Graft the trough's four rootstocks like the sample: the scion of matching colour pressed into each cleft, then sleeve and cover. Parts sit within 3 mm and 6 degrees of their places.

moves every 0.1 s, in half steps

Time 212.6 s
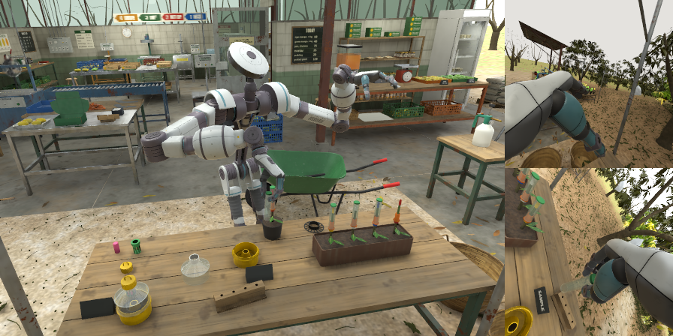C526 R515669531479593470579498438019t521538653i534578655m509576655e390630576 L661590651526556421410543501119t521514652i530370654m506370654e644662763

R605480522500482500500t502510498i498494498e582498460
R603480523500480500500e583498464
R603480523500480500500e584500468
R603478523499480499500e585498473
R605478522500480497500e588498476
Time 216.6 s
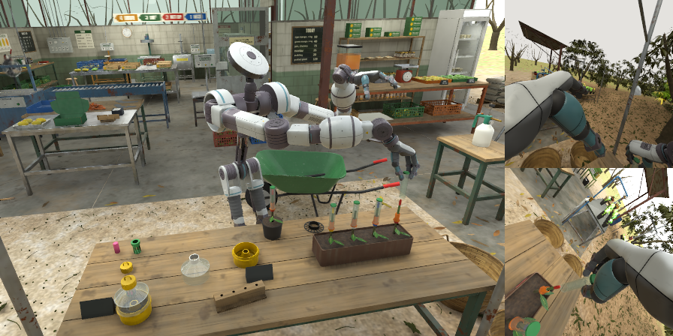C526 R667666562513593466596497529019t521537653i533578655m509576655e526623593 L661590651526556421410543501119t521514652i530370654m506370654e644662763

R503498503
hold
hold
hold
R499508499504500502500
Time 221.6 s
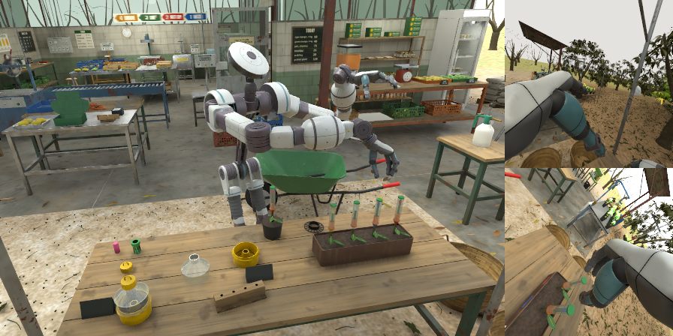C526 R647667573512595470596497529050t521523654i534593655m509593655e504622577 L661590651526556421410543501119t521514652i530370654m506370654e644662763

hold
hold
hold
hold
hold
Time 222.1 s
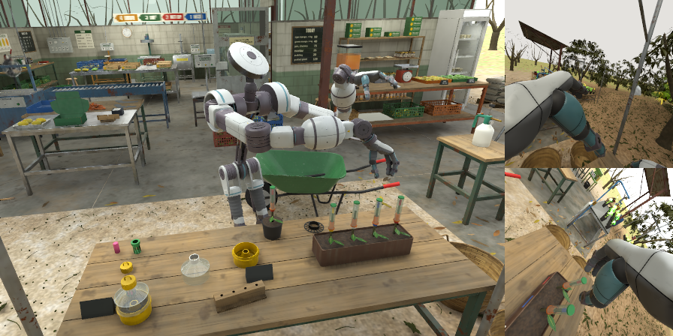C526 R647667573512595470596497529050t521523654i534593655m509593655e504622577 L661590651526556421410543501119t521514652i530370654m506370654e644662763

hold
hold
hold
hold
hold
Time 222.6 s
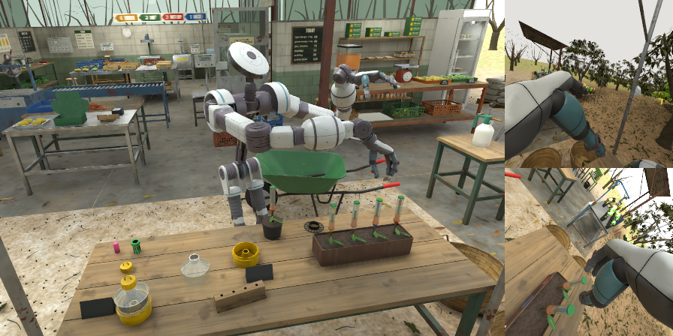C526 R647667573512595470596497529050t521523654i534593655m509593655e504622577 L661590651526556421410543501119t521514652i530370654m506370654e644662763

done
